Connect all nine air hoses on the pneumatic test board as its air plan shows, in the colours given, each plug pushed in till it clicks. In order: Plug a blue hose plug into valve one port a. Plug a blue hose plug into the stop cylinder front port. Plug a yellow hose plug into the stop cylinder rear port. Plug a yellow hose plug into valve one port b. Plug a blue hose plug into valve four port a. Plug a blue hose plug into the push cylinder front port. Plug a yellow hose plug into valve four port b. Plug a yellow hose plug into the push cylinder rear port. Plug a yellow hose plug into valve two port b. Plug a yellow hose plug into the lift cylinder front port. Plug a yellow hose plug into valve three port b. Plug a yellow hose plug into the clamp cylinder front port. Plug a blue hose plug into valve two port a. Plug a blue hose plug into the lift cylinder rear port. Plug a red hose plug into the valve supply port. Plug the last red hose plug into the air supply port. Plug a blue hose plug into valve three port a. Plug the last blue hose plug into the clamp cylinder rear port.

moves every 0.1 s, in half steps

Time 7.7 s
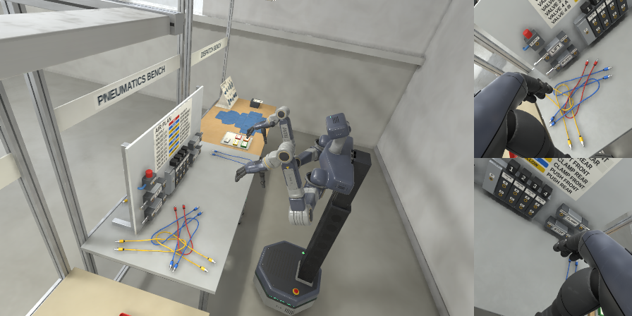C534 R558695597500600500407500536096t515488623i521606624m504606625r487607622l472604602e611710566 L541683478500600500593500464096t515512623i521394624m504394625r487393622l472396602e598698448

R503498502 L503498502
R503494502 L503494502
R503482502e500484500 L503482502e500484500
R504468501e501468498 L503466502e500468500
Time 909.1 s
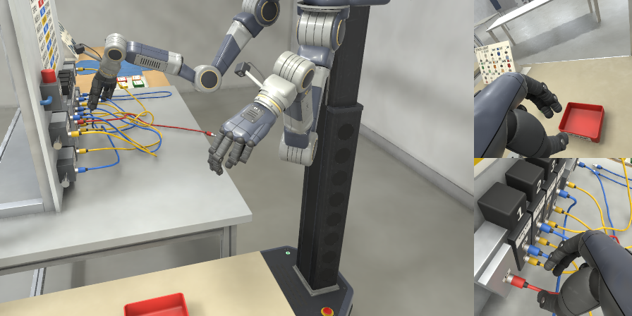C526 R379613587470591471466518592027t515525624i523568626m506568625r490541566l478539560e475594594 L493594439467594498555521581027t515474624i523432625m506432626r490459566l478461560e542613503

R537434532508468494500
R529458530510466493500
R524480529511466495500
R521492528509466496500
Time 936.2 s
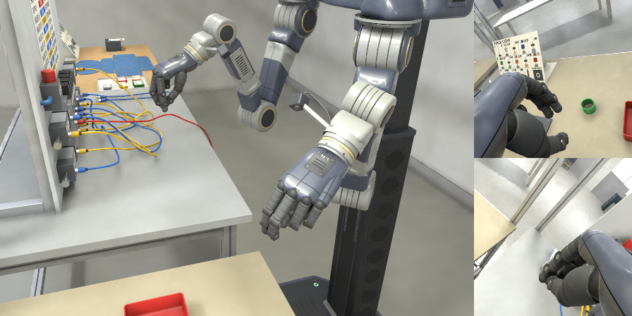C526 R455584500477597489414475455000t515549621i524548624m504546623r490543556l478542551e517607548 L517594388467594498555520581027t515474624i523432625m506432626r490459566l478461560e566613453

hold
hold
hold
hold
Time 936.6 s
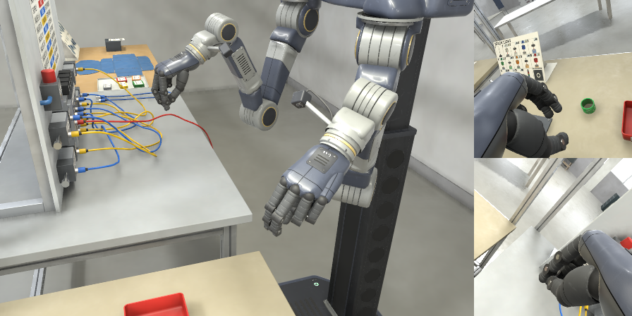C526 R455584501477597489414475455000t515549621i524548624m504546623r490543556l478542551e517607548 L517594389467594498555521581027t515474624i523432625m506432626r490459566l478461560e566613453

hold
R504496505500500500500
hold
hold
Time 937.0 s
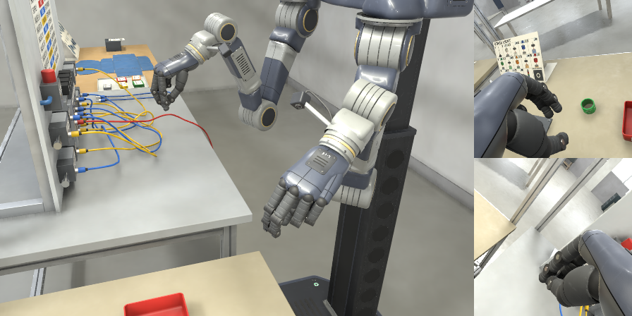C526 R455584500477597489414475455000t515549621i524548624m504546623r490543556l478542551e516607548 L517594389467594498555521581027t515474624i523432625m506432626r490459566l478461560e566613453

B499499500
B497495500
B494489500
B490482500
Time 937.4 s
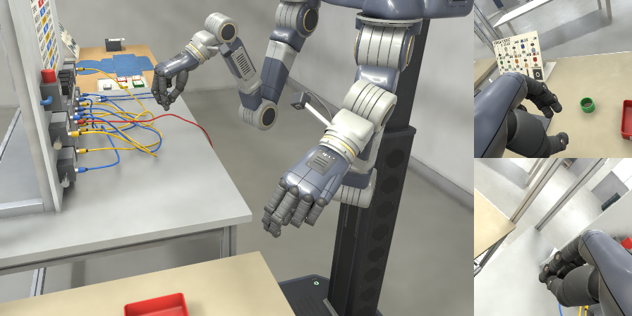C526 R456584501477597489414475455000t515549621i524548624m504546623r490543556l478542551e517607550 L518594390467594498555520581027t515474624i523432625m506432626r490459566l478461560e566613455

B485475500
B481469500
B478463500
B476458500
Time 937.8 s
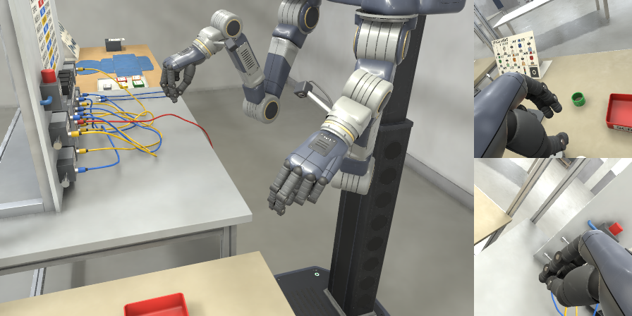C526 R459584518477597489414475455000t515549621i524548624m504546623r490543556l478542551e520607565 L521594407467594498555521581027t515474624i523432625m506432626r490459566l478461560e569613471

B473454500
B470450500
B468446500
B467443499
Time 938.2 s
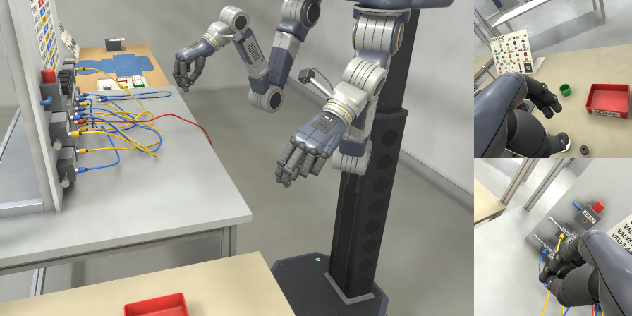C526 R464584539477597489414475455000t515549621i524548624m504546623r490543556l478542551e526607590 L526594427467594498555521581027t515474624i523432625m506432626r490459566l478461560e575613495

B465441499
B464440500
B464439500
B464439500
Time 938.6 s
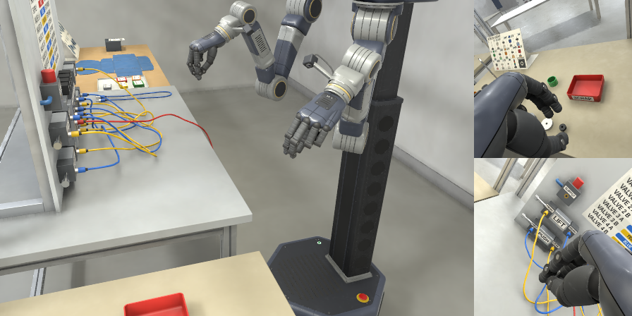C526 R470584569477597489414475455000t515549621i524548624m504546623r490543556l478542551e532607620 L532594458467594498555521581027t515474624i523432625m506432626r490459566l478461560e581613525

B465440500
B466442500
B467444500
B469447500
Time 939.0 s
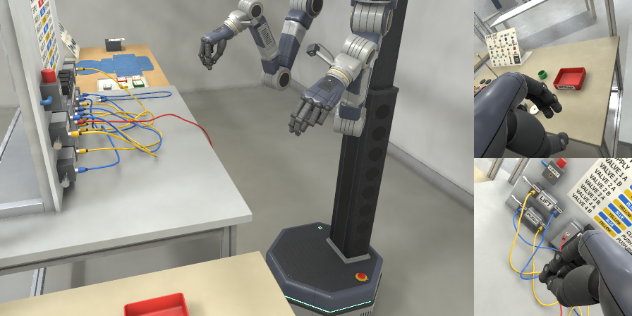C526 R478584602477597489414475455000t515549621i524548624m504546623r490543556l478542551e539607649 L539594491467594498555521581027t515474624i523432625m506432626r490459566l478461560e588613554

B471451500
B473455500
B476460500
B480466500
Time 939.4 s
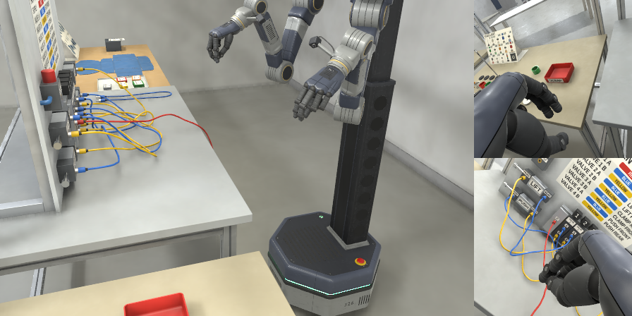C526 R482584623477597489414475455000t515549621i524548624m504546623r490543556l478542551e544607672 L544594511467594498555521581027t515474624i523432625m506432626r490459566l478461560e593613577

B483472499
B487477499
B491484500
B494491501
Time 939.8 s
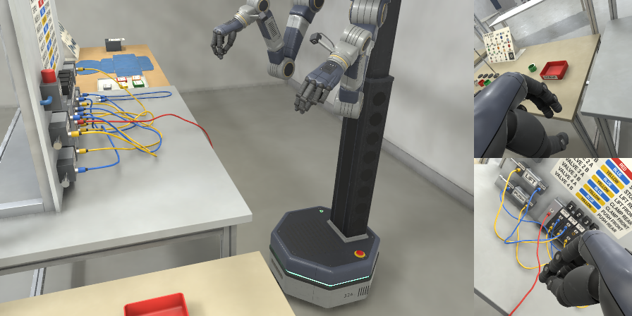C526 R485584637477597489414475455000t515549621i524548624m504546623r490543556l478542551e546607684 L547593526467594498555521581027t515474624i523432625m506432626r490459566l478461560e595613589

hold
hold
hold
hold
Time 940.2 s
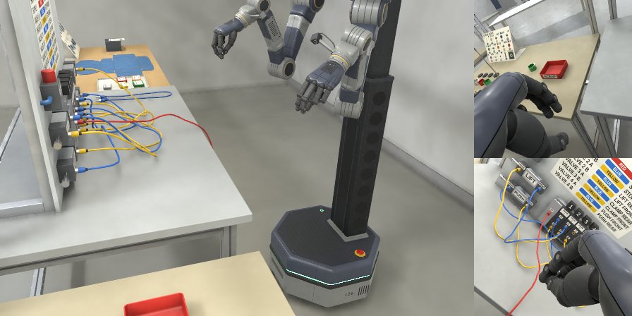C526 R485584637477597489414475455000t515549621i524548624m504546623r490543556l478542551e547607684 L547594526467594498555521581027t515474624i523432625m506432626r490459566l478461560e596613590

hold
R510536507512496501500
R516574506524494504500t502508496i497495497m501496498r500500501l500500501
R519588502527492505500t501492501i499507500m502509501r500497503
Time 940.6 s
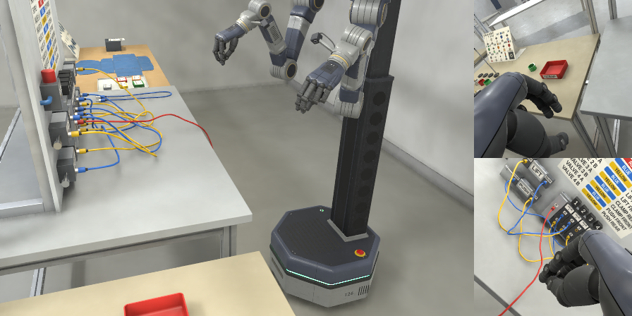C526 R486590638477597495415477452000t515549621i524548624m504546623r490543556l478542551e551609688 L547594526467594498555521581027t515474624i523432625m506432626r490459566l478461560e596613590

R519588502527490505500t500477504i500519501m502522503r500498506l501498505
R519588502528490507500t500474504m502522503l501497507
R520590504528490509500t499476504i500515500m501516502r500500504
R521590503528490509500i500509500m501507500l500499504
